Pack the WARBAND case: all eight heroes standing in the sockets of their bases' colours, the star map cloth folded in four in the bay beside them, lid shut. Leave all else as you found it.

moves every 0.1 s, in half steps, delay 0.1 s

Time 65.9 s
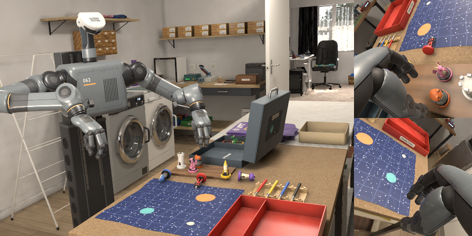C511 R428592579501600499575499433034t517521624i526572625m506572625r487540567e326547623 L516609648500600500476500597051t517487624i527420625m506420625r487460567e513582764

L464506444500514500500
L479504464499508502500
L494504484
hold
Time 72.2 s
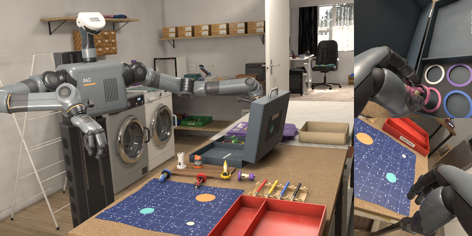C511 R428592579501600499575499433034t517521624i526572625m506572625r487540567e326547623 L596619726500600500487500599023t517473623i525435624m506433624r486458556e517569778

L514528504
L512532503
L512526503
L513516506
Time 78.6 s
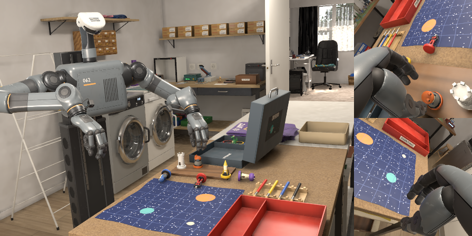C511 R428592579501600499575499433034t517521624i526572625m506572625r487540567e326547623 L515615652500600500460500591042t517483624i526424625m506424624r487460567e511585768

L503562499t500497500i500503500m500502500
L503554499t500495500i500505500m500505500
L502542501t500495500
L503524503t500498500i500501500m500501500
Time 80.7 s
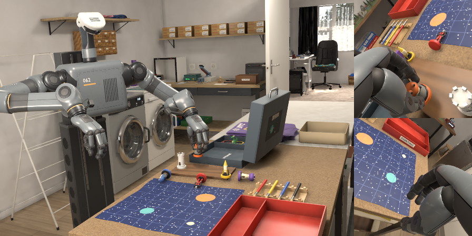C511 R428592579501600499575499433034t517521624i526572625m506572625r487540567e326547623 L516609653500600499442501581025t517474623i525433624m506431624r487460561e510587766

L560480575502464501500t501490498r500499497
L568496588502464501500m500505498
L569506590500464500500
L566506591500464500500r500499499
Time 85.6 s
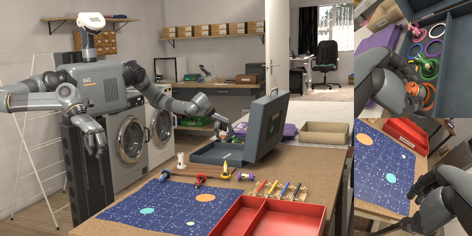C511 R428591579501600499575498433034t517521624i526572625m506572625r487540567e326547624 L553627736500600500401500486025t517473623i525433624m506431624r486457557e477587808

hold
hold
L503508497
L502510495
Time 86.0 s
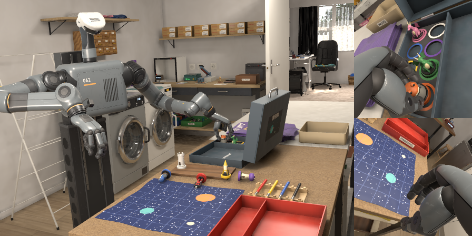C511 R428591579501600499575498433034t517521624i526572625m506572625r487540567e326547623 L553627736500600500401500487025t516473623i525433624m506432624r486457557e477587808

L503510497
L504510500
hold
hold
L503510499
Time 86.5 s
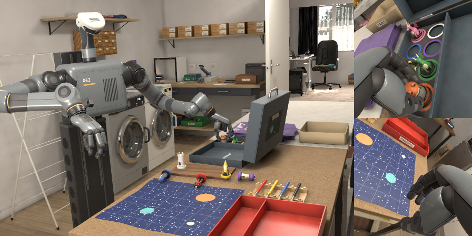C511 R428591579501600499575498433034t517521624i526572625m506572625r487540567e326547623 L553627735500600500401500486025t516474623i525433624m506432624r486457557e477587807

L501508498
L501508498
L501508498
hold
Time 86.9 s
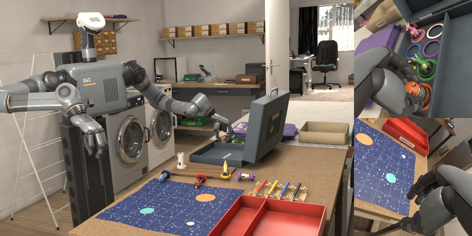C511 R428591579501600499575498433034t517521624i526572625m506572625r487540567e326547623 L553627735500600500401500486025t516473623i525433624m506432624r486457557e477587807

L502506501
L502506501
hold
hold
hold
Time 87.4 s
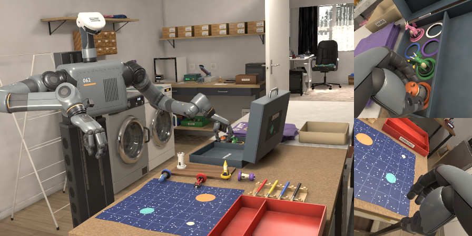C511 R428591579501600499575498433034t517521624i526572625m506572625r487540567e326547623 L553628735500600500401500486025t516473623i525433624m506431624r486457557e477587807

L504508500t501495499i500502499m500502499
L504510500t500501500i500501500m500501500
Li500499500m500499500
Lt500501500i500498500m500498500
Lt500502500i500497500m500497500
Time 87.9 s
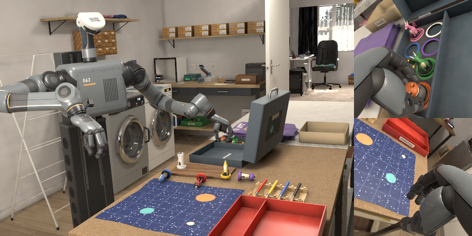C511 R428591579501600499575498433034t517521624i526572625m506572625r487540567e326547623 L553628735500600500401500486027t516475623i525432624m506430624r486457557e477587807

L502504501t500503500i500497500m500497500
L502488501500504500500t500508500i501492500m500493500r500501504
L502468501500508500500t501507500r500501505
L503452499500512500500m500496500r500501505
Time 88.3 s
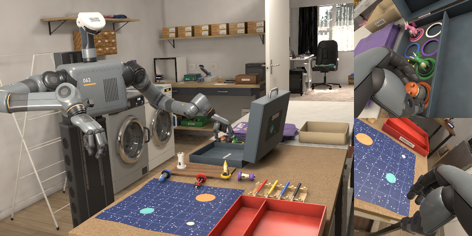C511 R428591579501600499575498433034t517521624i526572625m506572625r487540567e326547623 L553626735500600500401500488038t516480623i526427624m506425624r487458559e477586808

L503440497500516500500r500501505
L500426489502520501500i500499500r500501505e526476505
L497420477501524503500t500500501i500501500m500501500r500501504e539474500
L496446446499526502500e555482481
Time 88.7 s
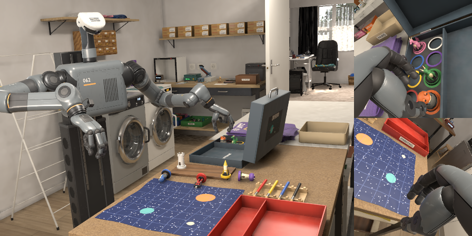C511 R428591579501600499575498433034t517521624i526572625m506572625r487540567e326547623 L552608733500600500400500504044t517483623i526423624m506423624r487459566e480582809

L495478414500526500500
L492498400502524501500t500499500
L491506397500522500500
L491508397500522500500
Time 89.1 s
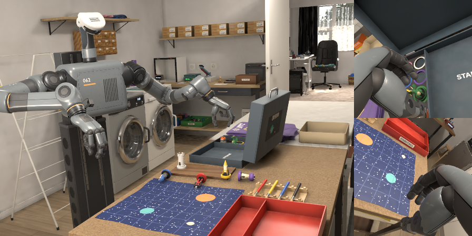C511 R428591579501600499575498433034t517521624i526572625m506572625r487540567e326547623 L550605715500600501402500520042t517483624i526424624m506424624r487459566e493581801

L491508397499524502500
L493506398497524501500
L493508398497522501500
L491508397500522500500
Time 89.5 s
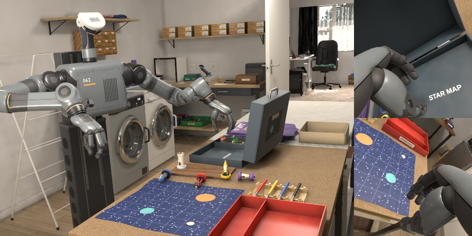C511 R428591579501600499575498433034t517521624i526572625m506572625r487540567e326547623 L548606692500600500407500537042t517482624i526424624m506424624r487459566e505582788

L490506397500524500500
L491506397497524501500
L491508397497522501500
L491508397497522501500
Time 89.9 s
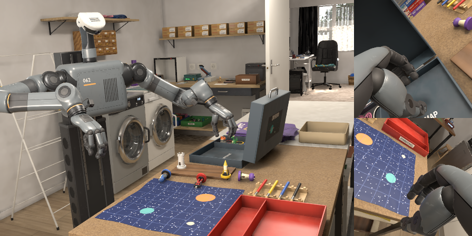C511 R428591579501600499575498433034t517521624i526572625m506572625r487540567e326547623 L546607669500600501415500552042t517482624i526424624m506424624r487459566e512583770

L491508397498524499500
L490508397498524499500
L490506397499522502500
L490506395499522502500
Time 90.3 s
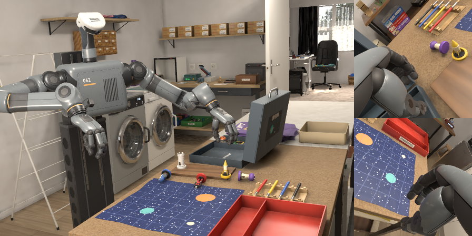C511 R428591579501600499575498433034t517521624i526572625m506572625r487540567e326547623 L543608644500600501426500568042t517482624i526424624m506424624r487459566e515582752

L491508397497524501500
L491508404497522501500
L490506414498518499500
L493506438498514499500
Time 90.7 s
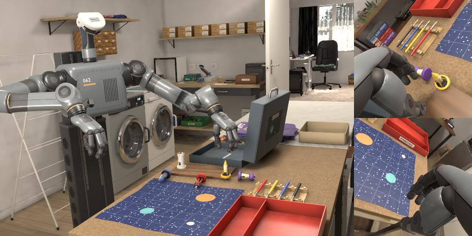C511 R428591579501600499575498433034t517521624i526572625m506572625r487540567e326547623 L541608625500600501437500578042t517482624i526424624m506424624r487459566e514579733

L496506461497510501500
L499506482
hold
hold
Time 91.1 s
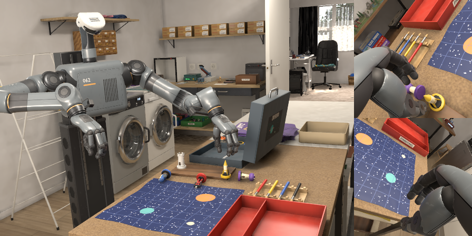C511 R428591579501600499575498433034t517521624i526572625m506572625r487540567e326547623 L540609617500600500442500581042t517482624i526424624m506424624r487459566e513578729

hold
hold
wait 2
L501502503
hold
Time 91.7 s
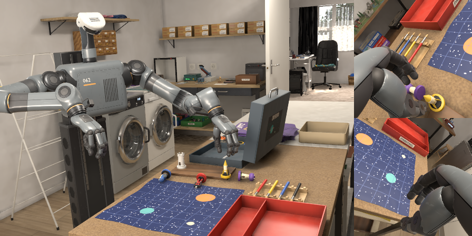C511 R428591579501600499575498433034t517521624i526572625m506572625r487540567e326547623 L539609617500600500442500581042t517482624i526424624m506424624r487459566e513578729

hold
hold
L502528501e493496477
L500552500
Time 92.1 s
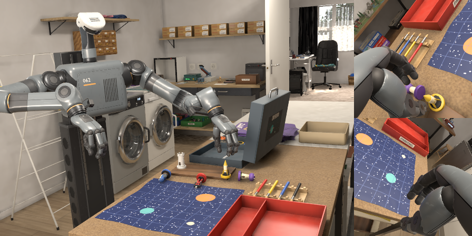C511 R428591579501600499575498433034t517521624i526572625m506572625r487540567e326547623 L539610617500600500442500581042t517482624i526424624m506424624r487459566e513578729

L502562501
L503562499t500497500i500502500m500502500
L500552500t500495500i500504500m500505500
L501540503
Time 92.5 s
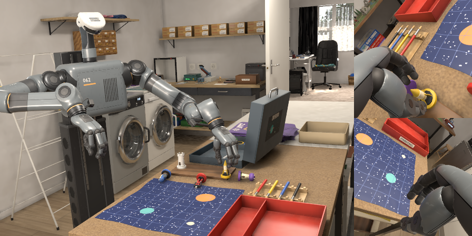C511 R428591579501600499575498433034t517521624i526572625m506572625r487540567e326547623 L539623617500600500442500581038t517480624i526426624m506426624r487459566e511582729

L502522501t500499500i500501500m500501500
Lt500496499i500501500m500501500
Lt500498500m500502500
Lm500501500
Lt500495499i500502500m500503499r500500498
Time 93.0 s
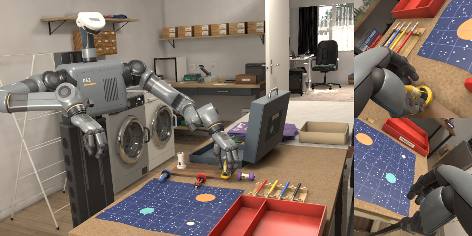C511 R428591579501600499575498433034t517521624i526572625m506572625r487540567e326547623 L539625617500600500442500581031t517476624i526428624m506429624r487459566e510582729

Lt500497500i500504500m500504500r500500501
Lt500496500r500500501
Li500504501m500503501
Lt500497500i500504500m500504500
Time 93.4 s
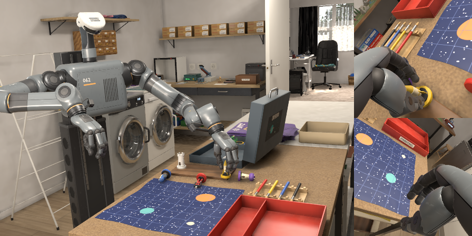C511 R428591579501600499575498433034t517521624i526572625m506572625r487540567e326547623 L539625617500600500442500581023t517472623i525432624m506433624r487459567e510582729

Lt500497500i500504500m500505500
Lt500496500i499506500m500505500
Lm500505500
Lt500496500i500505500m500505500
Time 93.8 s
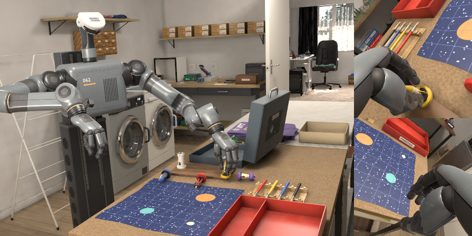C511 R428591579501600499575498433034t517521624i526572625m506572625r487540567e326547623 L539625617500600500442500581014t517469623i525438625m506439625r487459567e510582729

Lt500496500i499506500m500505500
Lt500501500i499506500m500501500
Li499506500
Lt500498499i500502499m500502499
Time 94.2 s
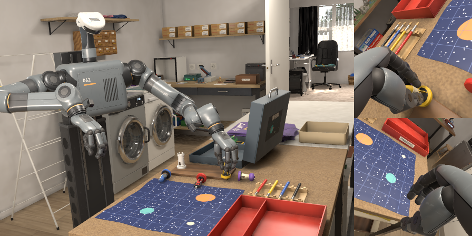C511 R428591579501600499575498433034t517521624i526572625m506572625r487540567e326547623 L539625617500600500442500581011t517469624i524444625m506441625r487459567e510582729

Lt500492498i500502499m500504499r500500499
Lt501488497i500502498m500505498r500500497
L502500501t501490498
L502482501502498501500i500503499r500500497
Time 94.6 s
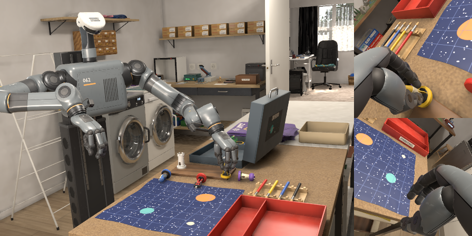C511 R428591579501600499575498433034t517521624i526572625m506572625r487540567e326547623 L539624617500600500441500581008t517467623i524444624m506441625r487459564e510582729

L501458503500496500500r500500497
L503432508500492500500i500504499r500500497
L507418519500490500500m500505498r500500497
L514432548500488500500t501491498r500500497
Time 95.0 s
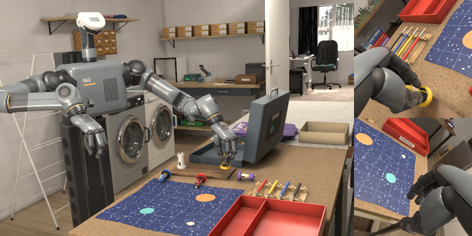C511 R428591579501600499575498433034t517521624i526572625m506572625r487540567e326547623 L540611618501600500437501578008t517467624i524444625m506441625r487459561e513579730

L522460578502488501500t501490497i500505498m500506497
L531484597501488503500t501489497r500499497e515500555
L532498604501488503500e512500565
L531506606502488501500
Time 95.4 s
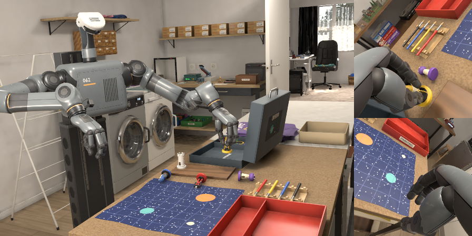C511 R428591579501600499575498433034t517521624i526572625m506572625r487540567e326547623 L545604638500600500430501572007t517466624i524444624m506442625r487459558e516580747

L529506605502490501500r500499499
L529506605501490503500
L530506604501490503500
L530506604502490501500
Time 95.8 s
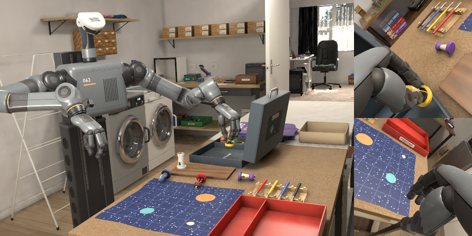C511 R428591579501600499575498433034t517521624i526572625m506572625r487540567e326547623 L551604660500600500425500566007t517466624i524444624m506442624r486458557e515579767

L532506604500490500500
L530506604500490500500
L528504603502490501500
L528504603502490501500
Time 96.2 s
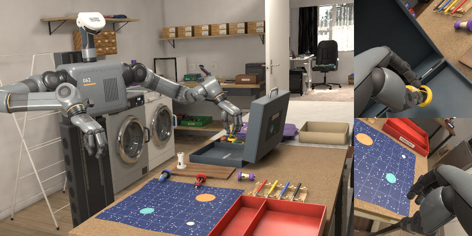C511 R428591579501600499575498433034t517521624i526572625m506572625r487540567e326547623 L557604683501600499420501559007t517466624i524444624m506442624r486458557e509577785

L531506602502490501500
L529504601502490501500
L529504601501490503500
L530504599501490503500
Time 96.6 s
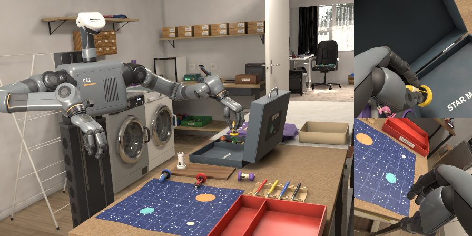C511 R428591579501600499575498433034t517521624i526572625m506572625r487540567e326547623 L563605706500600499415501553007t517466624i524444624m506442624r486458557e500575799

L532504600502488501500
L532504600500488500500
L532506600500490500500e464490536
L530512595502490501500
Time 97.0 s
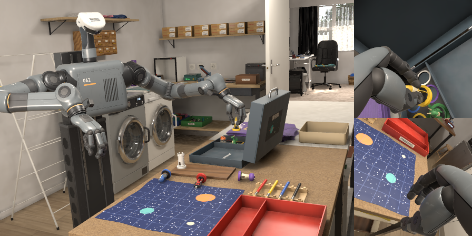C511 R428591579501600499575498433034t517521624i526572625m506572625r487540567e326547623 L570605731500600499410501544007t517466624i524444624m506442624r486458557e490575808

L527524582502492501500
L519546550
L510564522502498501500
L506558505
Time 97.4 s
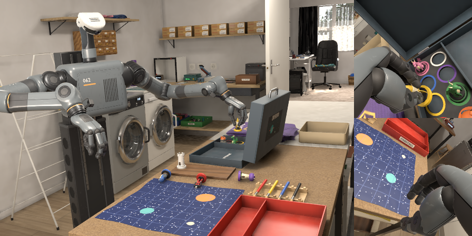C511 R428591579501600499575498433034t517521624i526572625m506572625r487540567e326547623 L572615741500600500409500541007t517466624i524444624m506442624r486458557e485577811

L506542501
L504522500
hold
hold
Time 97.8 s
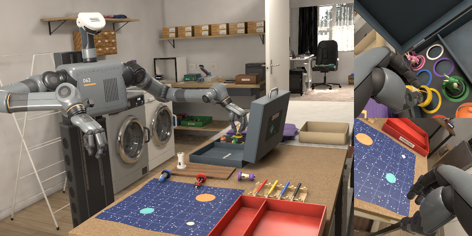C511 R428591579501600499575498433034t517521624i526572625m506572625r487540567e326547623 L572618741500600500409500541007t517466624i524444624m506442624r486458557e484578810

hold
hold
L504506500
hold
hold
L504504500
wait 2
L502518501
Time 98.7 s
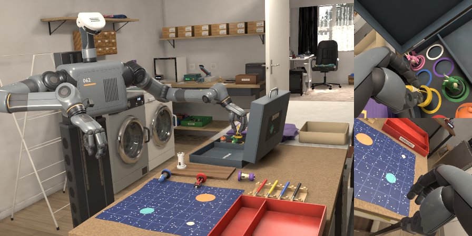C511 R428591579501600499575498433034t517521624i526572625m506572625r487540567e326547623 L573618741500600500409500541007t517466624i524444624m506442624r486458557e485578810

L497532501
L499534502
L504528502
L508524501
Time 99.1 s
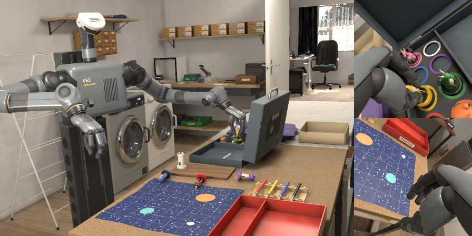C511 R428591579501600499575498433034t517521624i526572625m506572625r487540567e326547623 L572624741500600500409500541007t517466624i524444624m506442624r486458557e483580809

L513522501
L510518502
L505514502
Lt500489496i500503499m500506497
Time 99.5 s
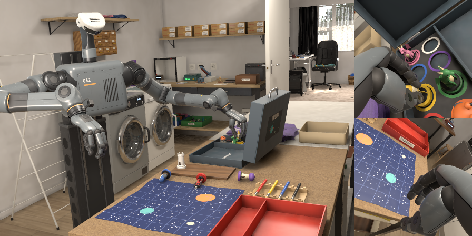C511 R428591579501600499575498433034t517521624i526572625m506572625r487540567e326547623 L573626741500600500409500541007t517466624i524444624m506442624r486458557e484581809

hold
hold
L504508500
hold
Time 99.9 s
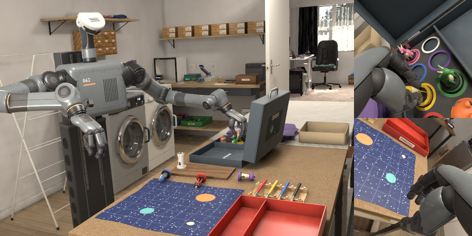C511 R428591579501600499575498433034t517521624i526572625m506572625r487540567e326547623 L573626741500600500409500541007t517467623i524445624m506442624r486458557e484581809

L503508499
hold
hold
L502506501
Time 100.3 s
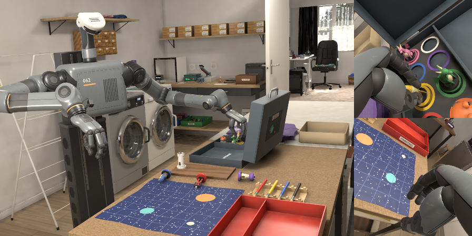C511 R428591579501600499575498433034t517521624i526572625m506572625r487540567e326547623 L573627741500600500409500541007t517467623i524444624m506442624r486458557e483581809

hold
hold
hold
L504508500t501492498i500502499m500505498
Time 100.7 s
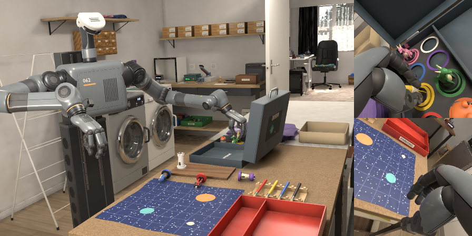C511 R428591579501600499575498433034t517521624i526572625m506572625r487540567e326547623 L572627741500600500409500541007t517466623i524444624m506442624r486458557e483581809

Lt500497500i500501500m500502500
L504508502t500501500i500499500m500499500
Lt500501500i500499500m500499500
L504508502t500502500i500498500m500498500
Lt500502500i500497500m500497500
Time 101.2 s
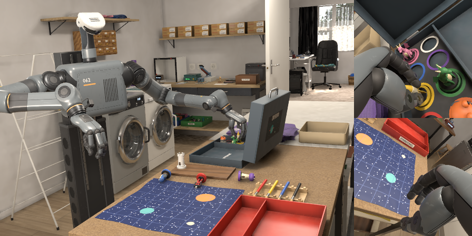C511 R428591579501600499575498433034t517521624i526572625m506572625r487540567e326547623 L572627741500600500409500541011t517469624i524442624m506440624r486458557e483581809

Lt500506500i501492500m500494500r500501501
L504502500t500511500i501486500m500487500r500501505
L503488499500506500500t500514500i502483500m500481500r500502506
L503470499500510500500t500510500i501488500m500487500r500502506
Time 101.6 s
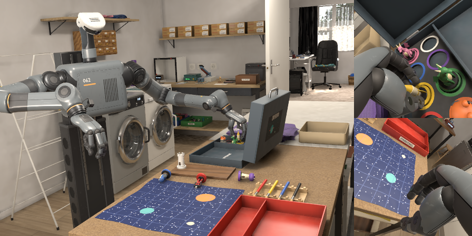C511 R428591579501600499575498433034t517521624i526572625m506572625r487540567e326547623 L572626741500600500410500543033t517478624i526429625m506428624r487459561e483581809

L503454499500514500500m500495500r500501505
L503440499500520500500r500500504e509460519
L499428493501526503500
L492426479501532503500t500499500i500501500m500502500
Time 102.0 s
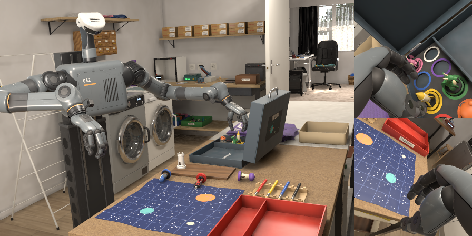C511 R428591579501600499575498433034t517521624i526572625m506572625r487540567e326547623 L572613740501600500416500555044t517484624i526423624m506423624r487460566e486573812

L476450452499532502500
L461480425499532502500
L455500414502532501500
L454506411500530500500
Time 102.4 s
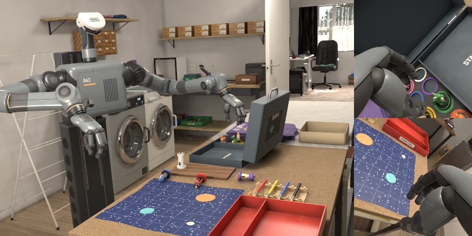C511 R428591579501600499575498433034t517521624i526572625m506572625r487540567e326547623 L564605726500600501432500574042t517482624i526424624m506424624r487460566e490570811

L453508411500530500500
L452508412499530502500
L450510416499530502500
L446510416499530502500
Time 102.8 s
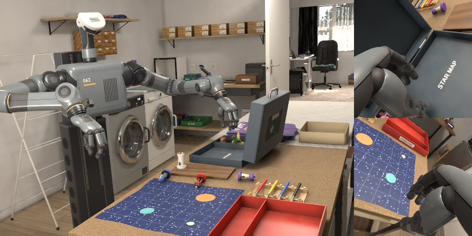C511 R428591579501600499575498433034t517521624i526572625m506572625r487540567e326547623 L553606706500600500451500587042t517482624i526424624m506424624r487460566e497569806

L442508419500530500500
L441506423500530500500
L437508426499530502500
L434508427499530502500
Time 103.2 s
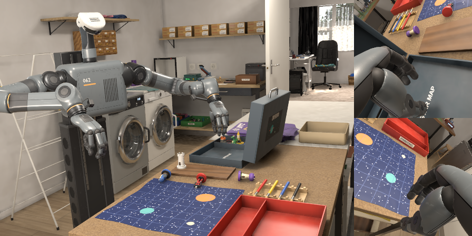C511 R428591579501600499575498433034t517521624i526572625m506572625r487540567e326547623 L539607688500600501472500596042t517482624i526424624m506424624r487460566e505569798

L433508430499530502500
L429508433499532502500
L426508436499532502500
L423506437500530500500
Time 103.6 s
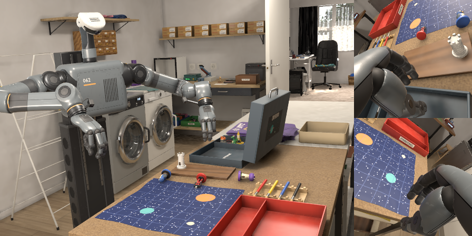C511 R428591579501600499575498433034t517521624i526572625m506572625r487540567e326547623 L522608672500600501495500600042t517482624i526424624m506424624r487460566e511571788

L423508437500530500500
L425508438499530502500
L430508442499528502500
L439506450499524502500
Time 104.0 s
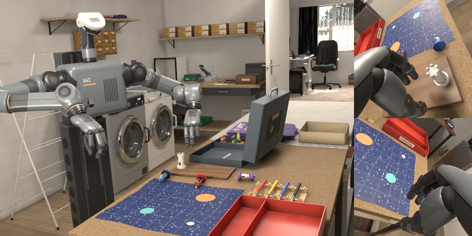C511 R428591579501600499575498433034t517521624i526572625m506572625r487540567e326547623 L503609657501600501520499598042t517482624i526424624m506424624r487460566e515576774

L457504465499518502500
L474504480499510502500
L489504491
hold
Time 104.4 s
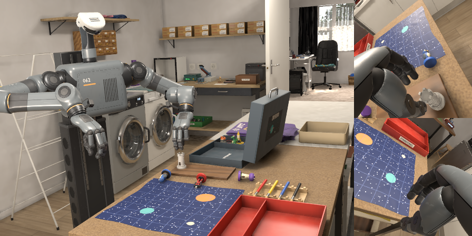C511 R428591579501600499575498433034t517521624i526572625m506572625r487540567e326547623 L498609652500600500526499597042t517482624i526424624m506424624r487460566e516578767

hold
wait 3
L503504503
L503504503500502500500
L503504503
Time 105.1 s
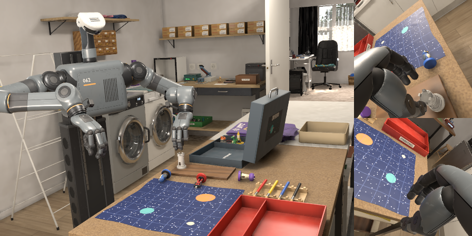C511 R428591579501600499575498433034t517521624i526572625m506572625r487540567e326547623 L498609652500600500527500596042t517482624i526424624m506424624r487460566e516578767

hold
hold
L503526503
L502550505
L500562504
